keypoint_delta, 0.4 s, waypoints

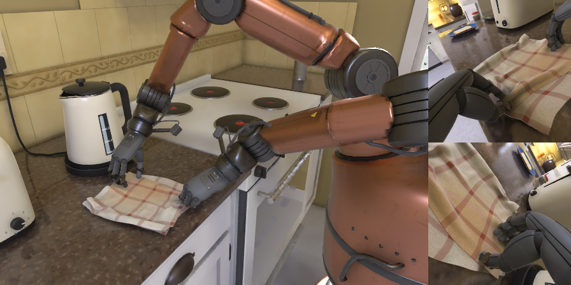R -212 426 675, -6 100 2, -54 -1 -84, 33, tips 17 16 104, 18 63 105, 3 61 105, -11 61 102. L -62 429 588, -39 84 37, 70 1 71, 0, tips 15 -34 103, 14 -46 103, 6 -38 53, -8 -36 47. Camera 1353, 0 43 90, 100 0 0

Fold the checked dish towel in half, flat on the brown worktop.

R498504503489500483510500516t497513498i499494499m500496499r500495500 L499504501502501497502501497t501482491i503516492m500500500r500500500
